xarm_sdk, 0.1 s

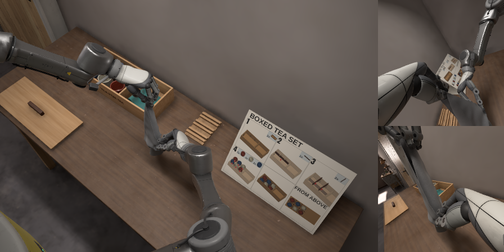R 641 -17 194, -43 64 -64, 85 52 -6, 0, tips 17 44 135, 24 55 136, 6 53 136, -11 51 132. L 677 42 374, 13 -28 -95, -53 79 -30, 0, tips 18 -45 135, 27 -56 136, 6 -54 135, -11 -52 131. Base. Camera 224 -554 1300, 41 38 -83, 66 -75 -2
right.set_servo_cartesian([640.5, -16.6, 193.6, -174.6, -50.1, 117.0])
right.set_gripper_position(0)
right.move_thumb(17.4, 44.3, 134.9)
right.move_index(24.4, 54.6, 135.5)
right.move_middle(5.8, 53.4, 136.5)
right.move_ring(-11.4, 51.5, 131.6)
left.set_servo_cartesian([676.8, 41.7, 374.0, -162.2, -2.8, -147.2])
left.set_gripper_position(0)
left.move_thumb(17.6, -45.4, 134.9)
left.move_index(26.9, -56.1, 136.2)
left.move_middle(5.8, -53.8, 134.8)
left.move_ring(-11.2, -51.6, 131.4)
base.move(0.0, 0.0, 0.0)

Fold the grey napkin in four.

right.set_servo_cartesian([639.0, -19.8, 194.3, -174.2, -49.1, 116.2])
right.move_thumb(19.0, 61.1, 128.5)
right.move_index(22.3, 45.1, 131.6)
right.move_middle(5.6, 46.1, 132.8)
right.move_ring(-11.4, 52.1, 130.9)
left.set_servo_cartesian([675.0, 42.1, 374.1, -162.3, -2.9, -146.7])
left.set_gripper_position(2)
left.move_thumb(19.1, -61.9, 128.6)
left.move_index(22.7, -43.8, 131.2)
left.move_middle(5.7, -49.7, 132.7)
left.move_ring(-11.2, -51.5, 131.4)
base.move(-0.2, -0.1, 0.0)
